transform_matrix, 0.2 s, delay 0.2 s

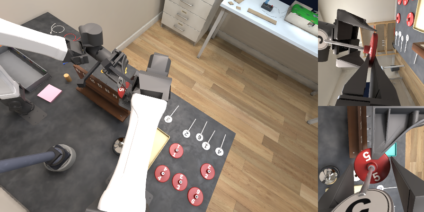R 313 -93 243, 22 44 -87, 94 16 31, 75. L 323 -70 236, -4 -100 -6, 30 4 -95, 8. Camera 109 -286 695, 44 12 -89, 54 -82 15
right matrix: -0.278 0.936 0.216 0.313 0.884 0.161 0.438 -0.093 0.375 0.313 -0.873 0.243; gripper: 0.075
left matrix: -0.955 0.295 -0.042 0.323 0.057 0.042 -0.998 -0.070 -0.293 -0.955 -0.057 0.236; gripper: 0.008

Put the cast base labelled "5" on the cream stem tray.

right matrix: -0.277 0.936 0.215 0.313 0.885 0.162 0.437 -0.093 0.375 0.311 -0.873 0.241; gripper: 0.059
left matrix: -0.954 0.296 -0.042 0.323 0.056 0.042 -0.998 -0.070 -0.293 -0.954 -0.056 0.235; gripper: 0.000
